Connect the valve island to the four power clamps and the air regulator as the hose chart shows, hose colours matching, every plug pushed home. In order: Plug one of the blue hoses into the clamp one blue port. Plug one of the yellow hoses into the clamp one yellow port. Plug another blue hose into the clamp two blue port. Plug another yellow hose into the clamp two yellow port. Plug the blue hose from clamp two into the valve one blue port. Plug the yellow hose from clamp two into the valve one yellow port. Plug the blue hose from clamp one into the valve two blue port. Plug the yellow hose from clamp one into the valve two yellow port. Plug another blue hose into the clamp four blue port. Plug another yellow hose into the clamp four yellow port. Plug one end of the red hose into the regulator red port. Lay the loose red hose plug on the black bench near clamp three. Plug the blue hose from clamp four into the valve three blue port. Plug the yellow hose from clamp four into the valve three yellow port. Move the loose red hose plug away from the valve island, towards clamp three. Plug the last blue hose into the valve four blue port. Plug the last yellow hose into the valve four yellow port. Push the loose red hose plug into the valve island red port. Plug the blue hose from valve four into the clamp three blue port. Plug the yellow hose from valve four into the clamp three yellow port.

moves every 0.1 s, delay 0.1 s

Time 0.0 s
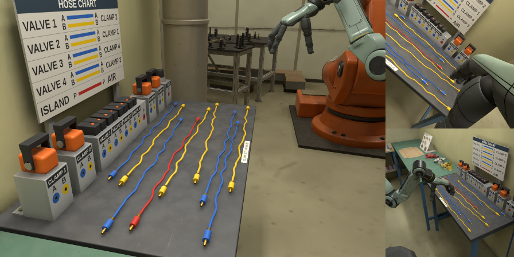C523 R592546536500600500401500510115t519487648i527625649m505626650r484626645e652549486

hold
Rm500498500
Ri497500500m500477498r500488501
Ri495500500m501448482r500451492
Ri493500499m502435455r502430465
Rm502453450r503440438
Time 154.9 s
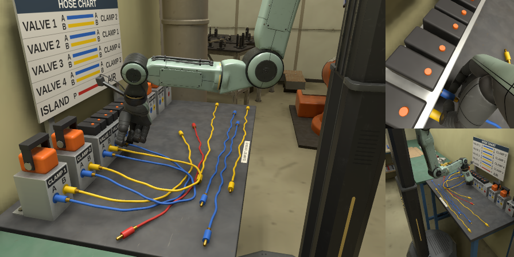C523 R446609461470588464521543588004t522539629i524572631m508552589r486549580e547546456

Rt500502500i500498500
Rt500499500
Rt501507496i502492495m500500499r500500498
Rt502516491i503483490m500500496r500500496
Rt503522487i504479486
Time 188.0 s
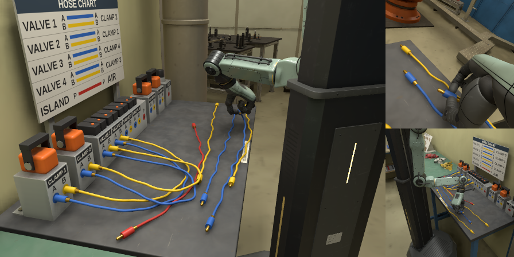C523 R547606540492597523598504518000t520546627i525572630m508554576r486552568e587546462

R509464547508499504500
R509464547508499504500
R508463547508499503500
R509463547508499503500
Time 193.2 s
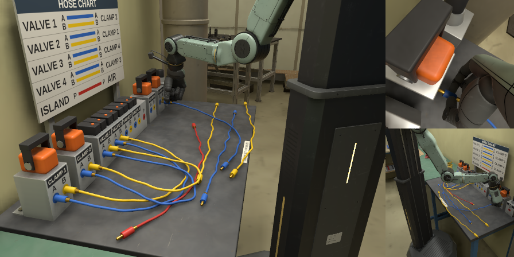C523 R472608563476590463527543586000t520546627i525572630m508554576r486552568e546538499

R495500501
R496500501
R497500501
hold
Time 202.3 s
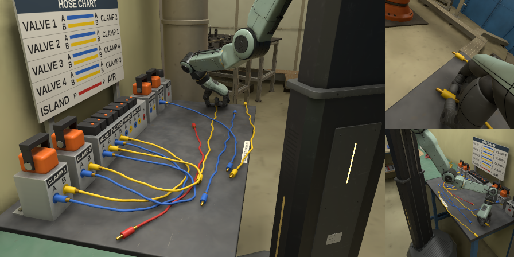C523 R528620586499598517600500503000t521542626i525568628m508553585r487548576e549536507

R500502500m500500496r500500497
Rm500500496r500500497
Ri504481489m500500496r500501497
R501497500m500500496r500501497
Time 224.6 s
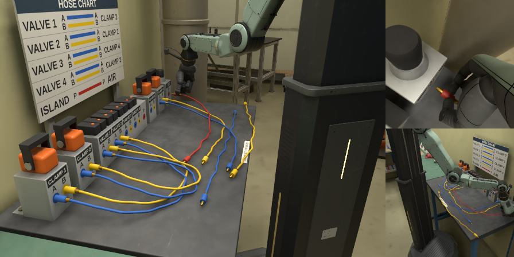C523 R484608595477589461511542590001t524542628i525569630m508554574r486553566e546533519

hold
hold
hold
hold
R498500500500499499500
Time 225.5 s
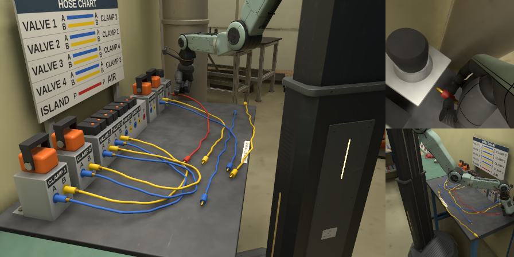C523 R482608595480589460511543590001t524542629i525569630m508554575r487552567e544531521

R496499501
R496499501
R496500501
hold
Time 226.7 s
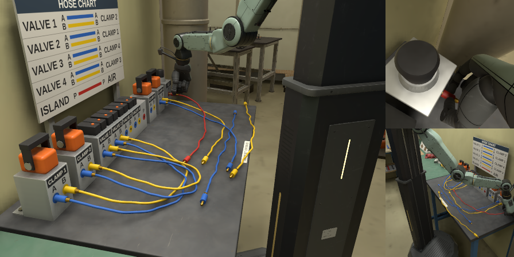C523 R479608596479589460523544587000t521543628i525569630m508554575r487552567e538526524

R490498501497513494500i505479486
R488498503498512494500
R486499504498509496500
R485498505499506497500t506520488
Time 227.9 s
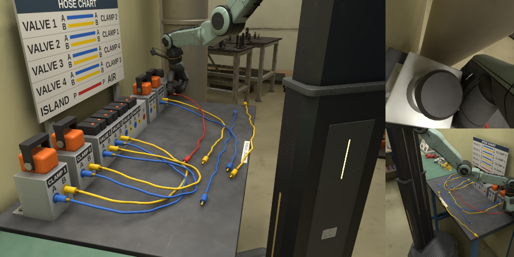C523 R476608596479590461546544577000t518543627i524569630m508554575r487552567e531520529

R503500500
hold
hold
R500500500500500500500
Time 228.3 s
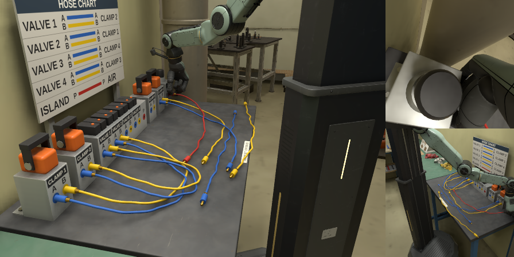C523 R476608596480590461546544577000t518543627i525568630m508554575r487552567e531519529

hold
hold
hold
R500500500
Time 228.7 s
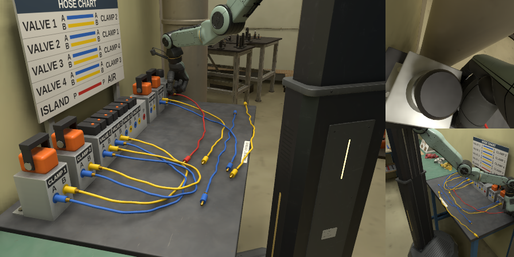C523 R476608596480590461546544577000t518543627i525568630m508554575r487552567e531519529

hold
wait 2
Rt506520490i504481488
Rt503510496i502490495
Rt500499500i500499500
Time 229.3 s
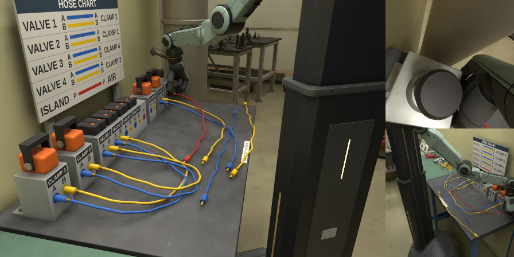C523 R476608596480590461546544577000t518543627i525568630m508554575r487552567e531519529

Ri499500500
Ri500501500
Rt501500499
Rt501499499i500501499
Rt501495500i499506499m500500501r500499501
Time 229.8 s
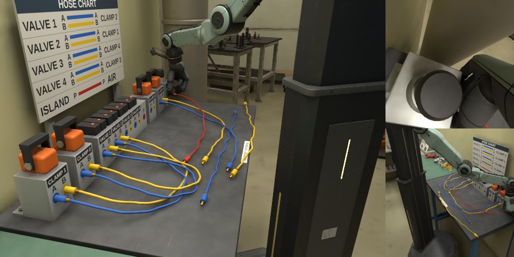C523 R476608596480590461546544577003t518540627i524571630m508554575r487552567e531519529

Rt503491502i498509499m500499506r500498506
Rt504493502i499508500m500498509
Rt503498501i499503500m500498509r500499507
Rt503501501i500500501m500500507r500499506
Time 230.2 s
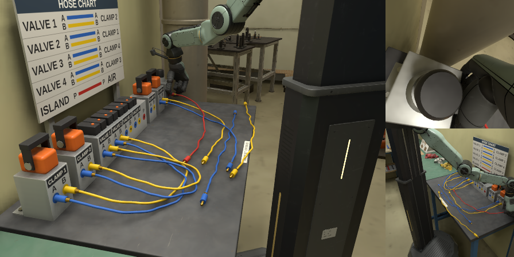C523 R476608596480590461546544577013t520534628i523579630m508552585r487549575e531519529

Rm500500505r500499506
Rt503501500
Rm500500502
Rt503500500
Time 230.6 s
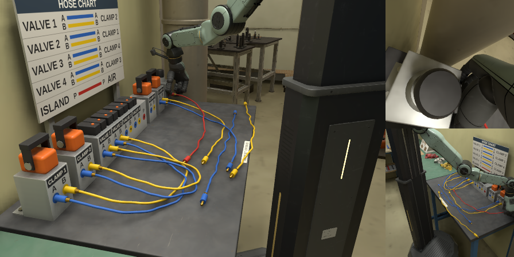C523 R476608596480590461546544577012t521535629i523578631m508552589r487548579e531520529

R503494502t503500500
R510485504t503500500
R512483496500498500500
R510490480501494500500t499500500
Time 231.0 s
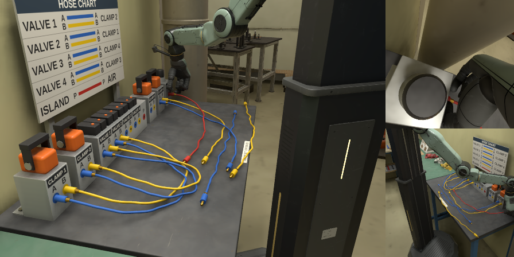C523 R480603596480590461545544578012t524534629i523578631m508552589r487548579e535524526

R507495469502492500500
R506497463502490500500
R507498458502488500500t499500500
R508499453503487501500
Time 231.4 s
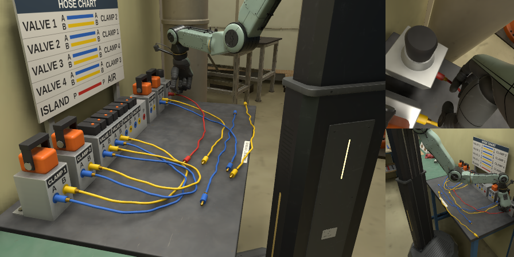C523 R483601578486592463530540587012t523535629i523578631m508552589r487548579e544535511

R509499446503485501500
R510499440503483501500
R510499438503482502500
R510499437503482503500
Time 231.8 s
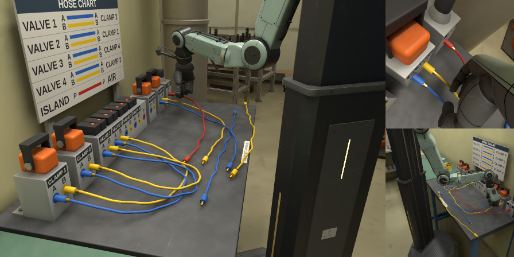C523 R488601552493594466506534594012t522535629i523578631m508552589r487548579e559544490

R510500438503482503500
R510500438503482503500
R510501438502482503500
R510502438502481504500
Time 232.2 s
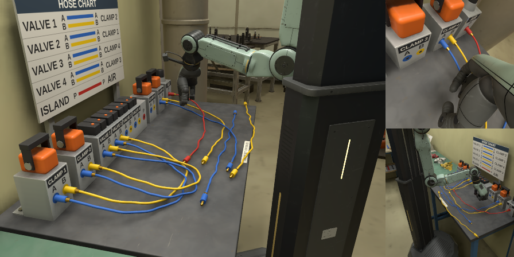C523 R492600528497595470482529594012t522535629i523578631m508552589r487548579e578547475

R510504438502481504500
R510505439502482503500
R510506442502483504500
R509507445501484504500
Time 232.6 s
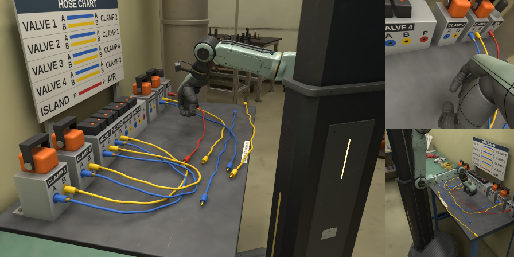C523 R497603499500597476453521586012t522535629i523578631m508552589r487548579e597544471

R508508449500486504500
R508508453500487504500
R508509455500487503500
R507509456499488503500
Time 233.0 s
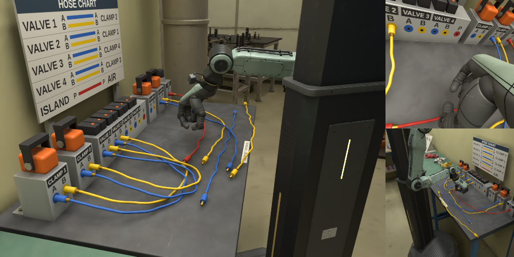C523 R500606478500598478436517575012t522535629i523578631m508552589r487548579e608542478

R507510458499489503500
R506509463500490503500
R505507471500492502500
R503505482499495501500
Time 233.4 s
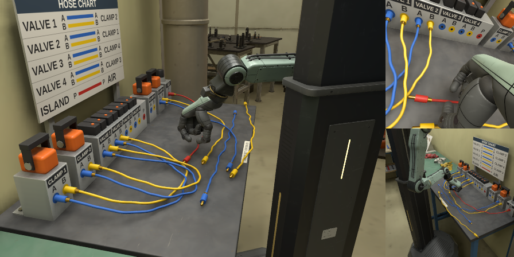C523 R502609464499598479426513566012t522535629i523578631m508552589r487548579e609541487

hold
hold
hold
R495504495500499500500
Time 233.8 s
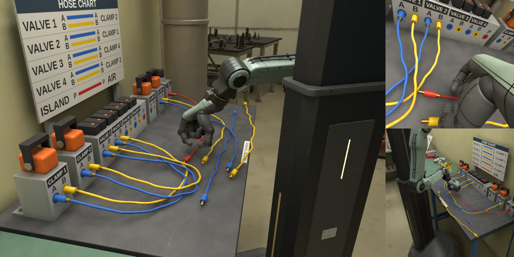C523 R502610463499598478426514566012t522535629i523578631m508552589r487548579e609541488

R490509490500498500500
R489513488500498500500
R489513488499498500500
R492513492
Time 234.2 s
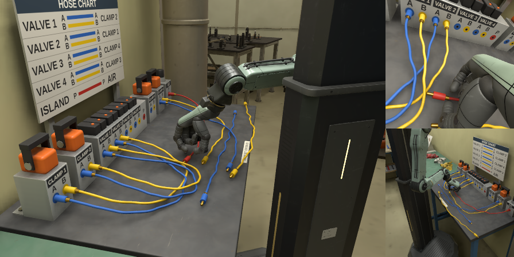C523 R498615458500597478424514563012t522535629i523578631m508552589r487548579e603543487

R496512496
R499511498
R500509499
hold
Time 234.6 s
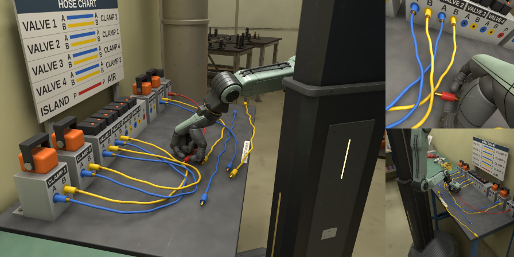C523 R496619457499597477424514563011t522535629i524577629m508552589r487548579e601543486

Rt500501500i500500501
Rt500505500i500497502
hold
Ri500497502
Rt500502500i500497502
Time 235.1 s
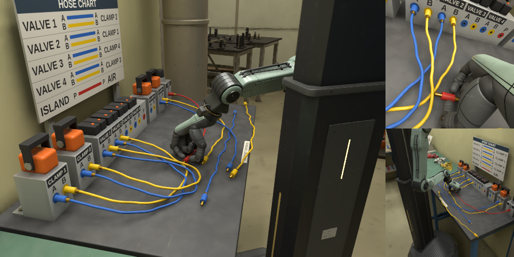C523 R496619457499597478424514563005t522539629i524574629m508552589r487548579e601543486

Ri500497501
Rt500501500i500497501
Rt500502498i500498499
Rt501511494i502490495m500500497r500500497
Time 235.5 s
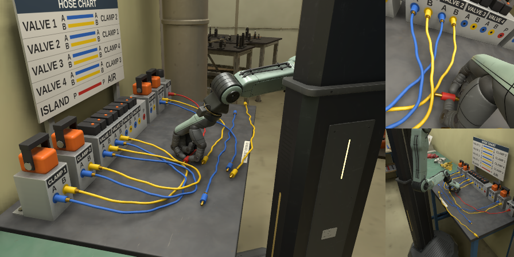C523 R496619457499597478424514563003t522540629i524571629m508552589r487548579e601543486

Rt502519489i503483490m500500496r500500496
Rt503520489i504481490
Rt503521489i502480490m500500496r500500497
R500503500m500500496r500500497
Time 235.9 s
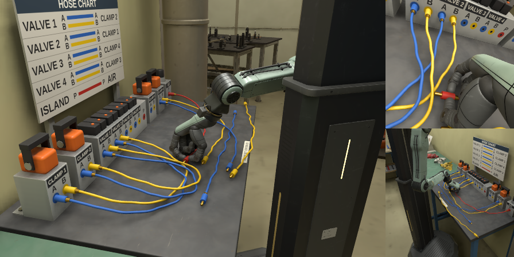C523 R497619457499597477424514563000t522542627i528568629m508552585r487548576e601543486

Rm500500496r500500497
Rt503522488i503481488m500500496r500501497
Rm500500496r500501497
hold
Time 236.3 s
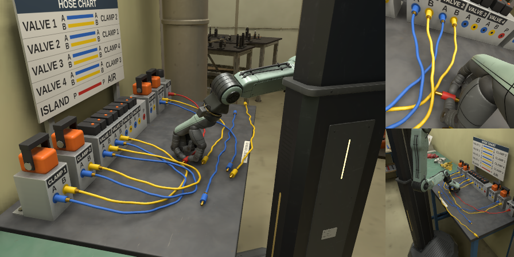C523 R496619457498597478424513563000t522542628i526568629m508552580r487549572e601543486

R502497503m500501497r500501497
R504488508
R500480518500501500500t503519489i502483489m500501498r500501498
R496477531501504501500t502515492i501486492m500501498r500501498
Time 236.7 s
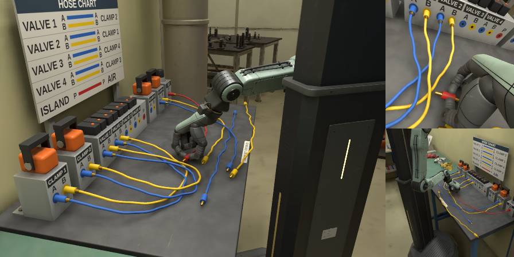C523 R497614461499597478424514564000t523542628i526568630m508553576r487550568e604542486

R492478540502506501500t502510495i501490495m500501497r500501498
R490481545502507501500t502512494i502489494m500501499r500501498
R488485549503508502500t502515492i503487492r500501500
R487489552503509502500t502517491i503485491m500500501
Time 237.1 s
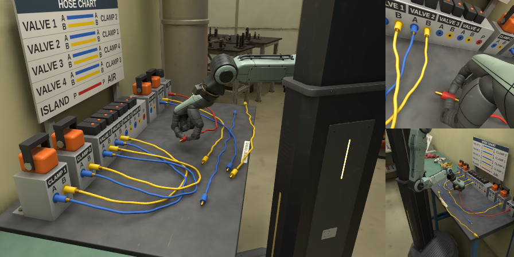C523 R494607478496598479430512570001t523542628i525569630m508555574r487552566e606542477

R487494554504509503500t503521488i504482488
R487500555504510503500i504481488
R487506555504510502500t503523487i505479487
R487513554504509502500t503523488
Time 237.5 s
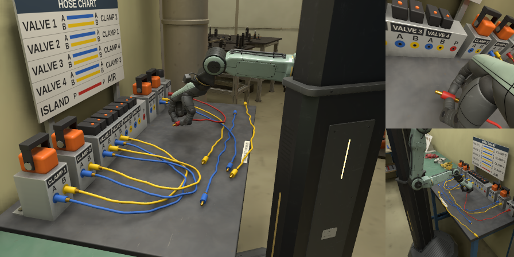C523 R488605502489598484440507580000t523542628i525568630m508554575r487552567e598544470

R488516550504508502500
R490517543504507501500
R492516533504506501500
R495515522503504501500
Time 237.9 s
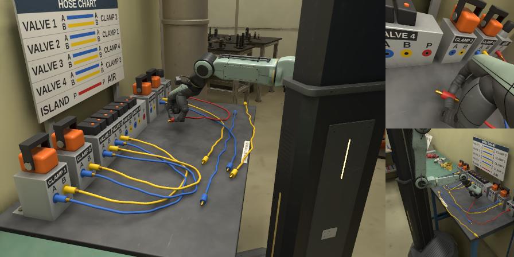C523 R482613524486598489450502587000t524543628i524569630m508554575r487552567e587546471

R497513513
R498513506
R499510502501501500500t502521489i504480487
R500505500t501517492i503483490r500500499
